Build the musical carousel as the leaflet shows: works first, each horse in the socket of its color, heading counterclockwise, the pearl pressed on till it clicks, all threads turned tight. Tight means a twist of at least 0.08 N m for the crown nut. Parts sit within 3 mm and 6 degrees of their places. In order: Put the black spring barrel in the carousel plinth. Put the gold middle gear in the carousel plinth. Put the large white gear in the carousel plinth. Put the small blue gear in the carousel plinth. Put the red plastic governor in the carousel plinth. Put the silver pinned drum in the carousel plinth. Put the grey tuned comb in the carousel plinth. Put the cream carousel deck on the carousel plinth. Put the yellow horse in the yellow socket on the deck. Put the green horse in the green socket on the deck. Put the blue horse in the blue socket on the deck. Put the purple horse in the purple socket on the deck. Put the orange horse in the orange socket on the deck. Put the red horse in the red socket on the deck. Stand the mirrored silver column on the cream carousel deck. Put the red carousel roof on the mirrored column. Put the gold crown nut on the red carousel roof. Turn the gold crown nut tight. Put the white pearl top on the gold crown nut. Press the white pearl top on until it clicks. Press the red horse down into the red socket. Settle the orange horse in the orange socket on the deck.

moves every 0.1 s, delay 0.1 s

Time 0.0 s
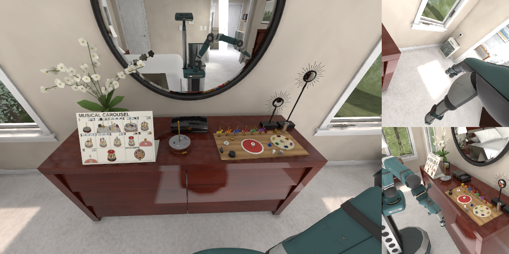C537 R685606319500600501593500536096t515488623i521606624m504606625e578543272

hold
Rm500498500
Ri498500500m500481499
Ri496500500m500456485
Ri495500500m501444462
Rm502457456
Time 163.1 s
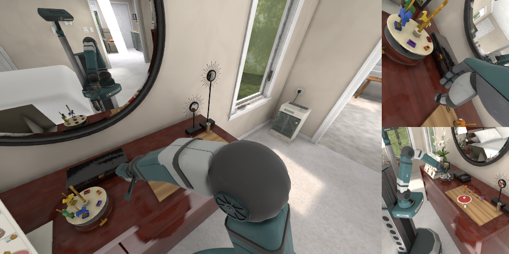C537 R434640343498598522411489545026t515526624i521568626m504568625e518539277

R545496555505511500500
R545496556505511500500
R544496556505511500500
R544495556505510499500
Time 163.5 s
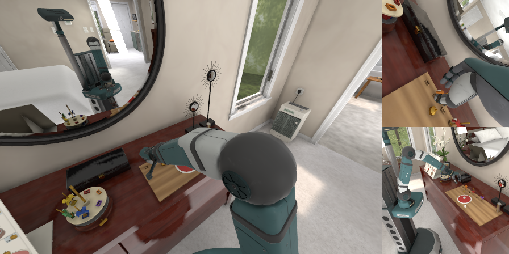C537 R452638366502596528420485558026t515526624i521568626m504568625e522540282

R545495556505510499500
R546496556506510499500
R545496555506509499500
R545496555505509498500
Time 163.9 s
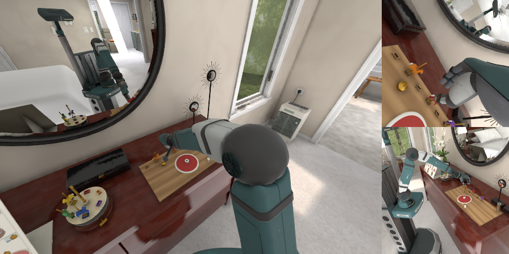C537 R468636386507594533428481567026t515526624i521568626m504568625e525542290

R544496555505508498500
R543498552505508498500
R539502547505507498500
R528508533504505499500
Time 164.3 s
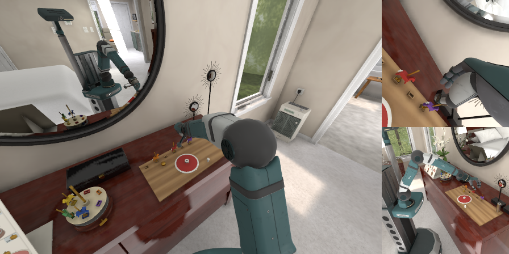C537 R487635410513591538437478575026t515526624i521568626m504568625e527547301

R516512519
R508508508
hold
hold
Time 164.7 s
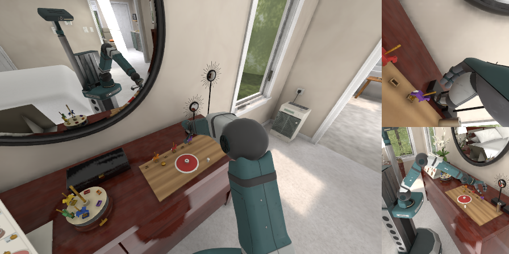C537 R497638422517590541441476577026t515526624i521568626m504568625e529551307

hold
R499507500
R499514499
R499518499
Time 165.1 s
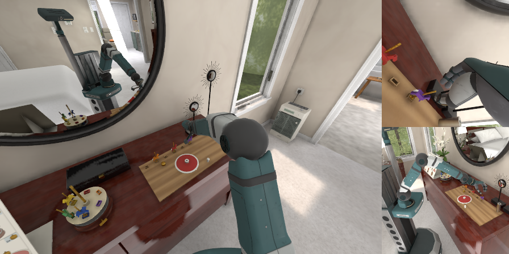C537 R497640422517590541441476577026t515526624i521568626m504568625e528551308

R500519499
R500519499
R500519500
R500516500
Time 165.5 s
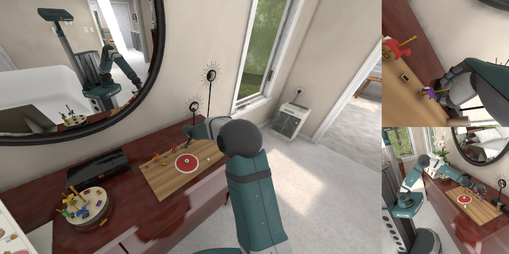C537 R497648422517590541441476577026t515526624i521568626m504568625e527554311

R500514500
R500508500
hold
hold
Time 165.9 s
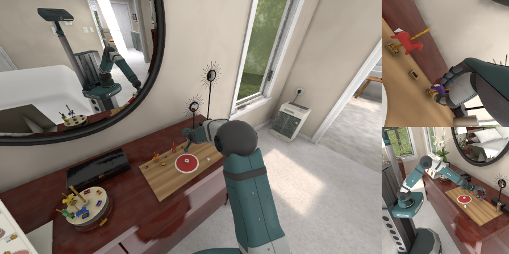C537 R497653422517590541441476577026t515526624i521568626m504568625e527557314

Rt500505500i500494500m500495500
hold
Rt500505500i500494500m500495500
Rt500504500i500494500m500495500
Rt500504500i500494500m500495500
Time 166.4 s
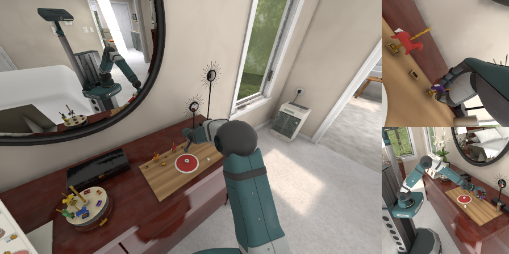C537 R497654422517590541441476577017t515531624i521562626m504563625e527557314

Rt500504500i500493500m500495500
Rt500499500i500493500m500494500
Rt500503499i499497499m500499499
Rt501508498i499496498m500499499
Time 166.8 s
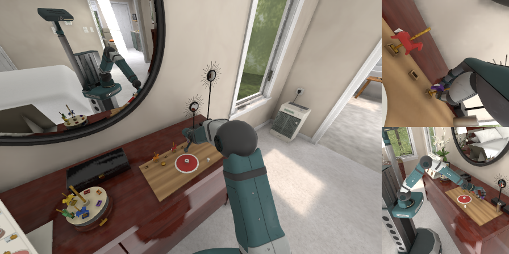C537 R497653422517590541441476577010t515532625i522556627m504558626e527557314

Rt501513496i499495497
Rm500498499
Rt502512496i500492497m500496498
Rt502511497
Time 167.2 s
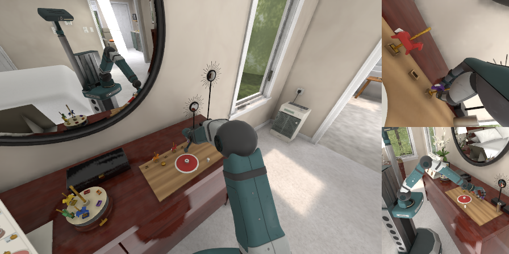C537 R497654422517590541441476577008t515534624i521556626m504559626e527557314

hold
hold
R500491500
R498482496
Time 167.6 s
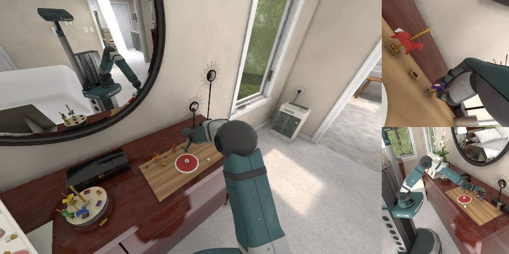C537 R497654422517590541441476577008t515534624i522556626m504558625e527557314

R491480479500497500500
R483483462500495500500
R478486449500493500500
R474490443500492500500
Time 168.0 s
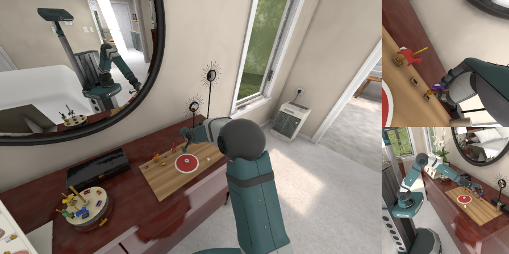C537 R493646413515589542438475575008t515534624i522556626m504558625e527550305

R471491441500491500500
R469492442499490500500
R465492444499489500500
R459492447499488500500
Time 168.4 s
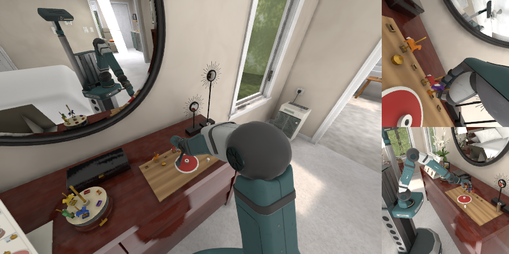C537 R481642388510589544429475566008t515534624i522556626m504558625e527541289

R454491451499487500500
R451491453499486500500
R450492454499486500500
R449491454499486500500
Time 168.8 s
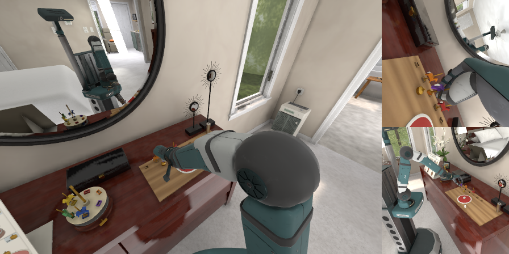C537 R463638367501589545417476551008t515534624i522556626m504558625e527538279

R449491454499486500500
R448491454499486501500
R448491454499486501500
R449491453500486500500
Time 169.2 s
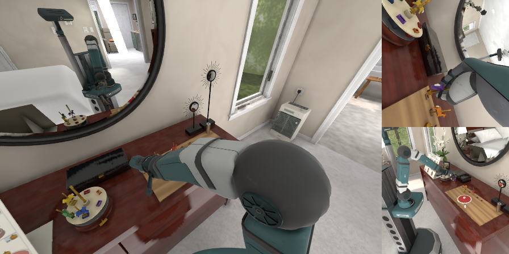C537 R444634351494589544409476535008t515534624i522556626m504558625e524537273

R449491453500486500500
R449492453499487501500
R452495455499488501500
R456499459500489501500
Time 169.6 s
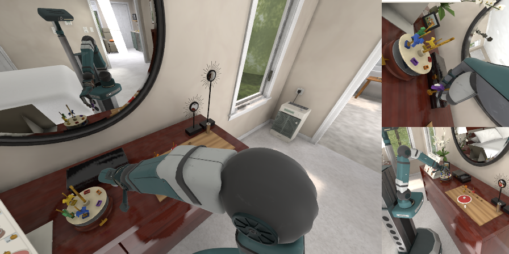C537 R420630330484589542404476514008t515534624i522556626m504558625e519538271

R469505471500493501500
R482510482499496500500
R492508491
hold
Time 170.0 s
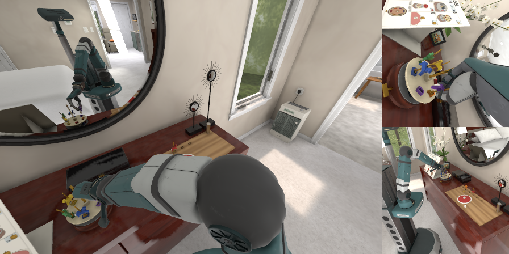C537 R406632318479590539403476503008t515534624i522556626m504558625e512540271

hold
hold
R499500498500499498500
R499500497499498495500
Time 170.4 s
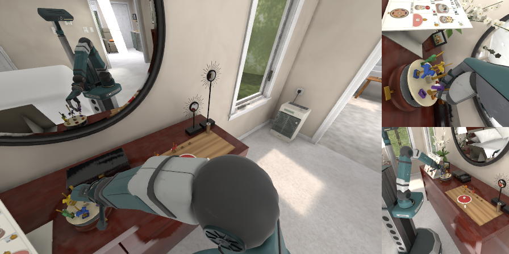C537 R405632317479590539403476503008t515534624i522556626m504558625e511540271

R499501498499499494500
R499500498499499495500
hold
hold
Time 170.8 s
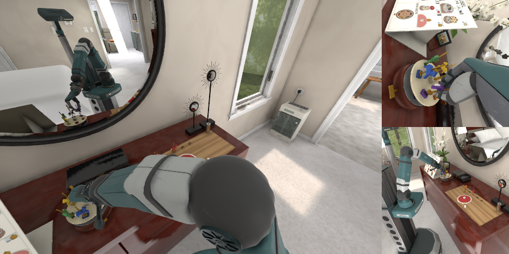C537 R405633316485592537401484501008t515534624i522556626m504558625e510541271

R500500500
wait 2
R500503501
R500506502
R500507501
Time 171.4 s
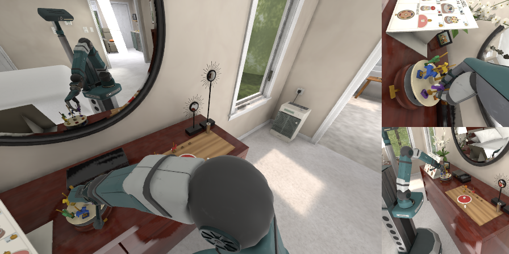C537 R405633316485592537401484501008t515534624i522556626m504558625e510541271

R501506500
R501506500
R500506500
Rt500511497m501497500
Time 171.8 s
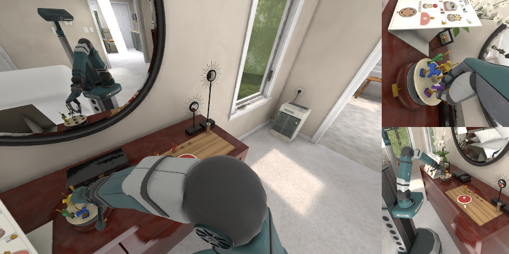C537 R405636316485592537401484501008t515534624i522556626m504558625e509542272

hold
hold
hold
Rt501509498i499494498m500498499
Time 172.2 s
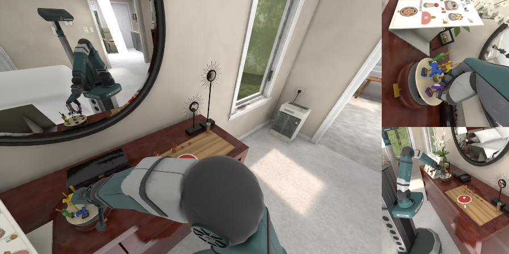C537 R405637316485592537401484501008t515534624i522556626m505558626e508542272

Rt500503499i500498499m500499499
Rt500499500i500501500m500501500
Rt500497500i500503500m500503500
Rt500495500i500505500m500505500
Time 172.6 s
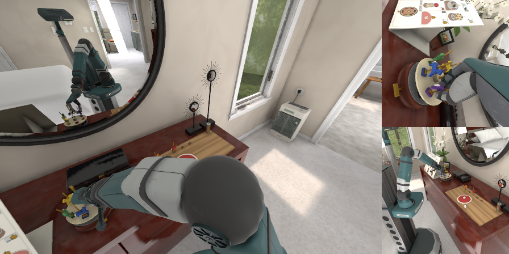C537 R405637316485592537401484501011t515532625i522557626m505559626e508542272

Rt500494500i500509500m500506500
Rt500498500i500506500
hold
Rt500502500i499500500
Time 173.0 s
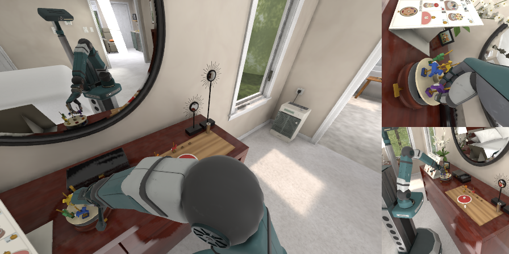C537 R405637316485592537401484501022t515528625i522565626m505565626e508542272

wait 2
R500491500
R500482500
R501477500
R501475501
